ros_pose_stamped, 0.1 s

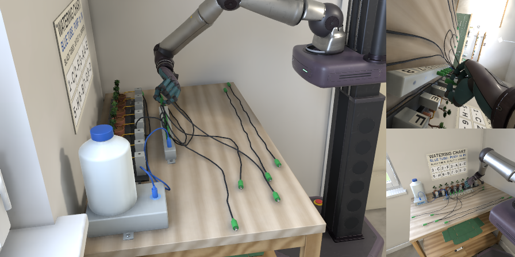R 655 34 948, 58 59 -56, -71 70 0, 2, tips 18 34 106, 18 57 108, 7 45 63, -10 43 55, -22 42 51. Base. Camera 682 1354 1493, -9 -89 -44, -99 13 -5
pose: {position: {x: 0.6550, y: 0.0341, z: 0.9480}, orientation: {x: -0.340, y: 0.814, z: 0.182, w: 0.434}}
gripper: {position: 0.0022}
thumb: {thumb_x: 0.0182, thumb_y: 0.0342, thumb_z: 0.1060}
index: {index_x: 0.0184, index_y: 0.0575, index_z: 0.1075}
middle: {middle_x: 0.0066, middle_y: 0.0452, middle_z: 0.0627}
ring: {ring_x: -0.0102, ring_y: 0.0434, ring_z: 0.0553}
little: {little_x: -0.0220, little_y: 0.0420, little_z: 0.0508}
base: {forward: 0.0000, left: 0.0000, turn_left: 0.000}

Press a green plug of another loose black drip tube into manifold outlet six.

pose: {position: {x: 0.6526, y: 0.0362, z: 0.9379}, orientation: {x: -0.322, y: 0.779, z: 0.208, w: 0.496}}
gripper: {position: 0.0000}
thumb: {thumb_x: 0.0184, thumb_y: 0.0407, thumb_z: 0.1027}
index: {index_x: 0.0192, index_y: 0.0510, index_z: 0.1042}
middle: {middle_x: 0.0066, middle_y: 0.0452, middle_z: 0.0628}
ring: {ring_x: -0.0103, ring_y: 0.0435, ring_z: 0.0551}
little: {little_x: -0.0221, little_y: 0.0418, little_z: 0.0511}
base: {forward: 0.0001, left: -0.0001, turn_left: 0.000}
